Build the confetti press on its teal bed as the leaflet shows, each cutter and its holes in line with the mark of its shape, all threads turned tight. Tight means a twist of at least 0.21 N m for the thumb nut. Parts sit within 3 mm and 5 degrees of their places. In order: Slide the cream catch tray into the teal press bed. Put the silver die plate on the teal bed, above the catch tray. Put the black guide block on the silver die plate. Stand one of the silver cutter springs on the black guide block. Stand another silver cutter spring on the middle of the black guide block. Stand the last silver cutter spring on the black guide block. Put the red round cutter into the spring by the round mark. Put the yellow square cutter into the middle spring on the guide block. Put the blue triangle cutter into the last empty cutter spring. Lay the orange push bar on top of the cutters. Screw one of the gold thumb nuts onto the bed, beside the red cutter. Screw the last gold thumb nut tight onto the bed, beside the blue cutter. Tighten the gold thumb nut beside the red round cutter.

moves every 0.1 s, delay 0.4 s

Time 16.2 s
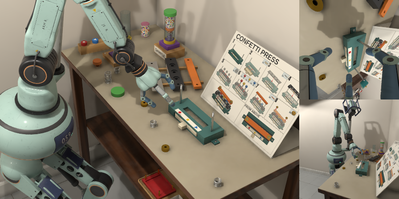C536 R512755602559581504581442493095t500444647i548528646m452528647e430631595

R501508557502493517500
R501508553499494523500
R499507552495494526500
R498507549493494526500
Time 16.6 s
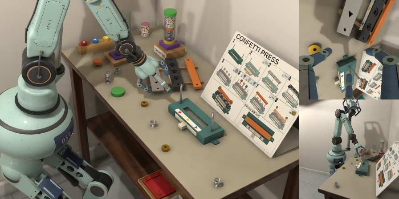C536 R509757628551584519586448497095t500444646i548528646m452528647e432631599

R497507545488496520500
R497507540484498512500
R496506533487498506500
R496505524494499503500
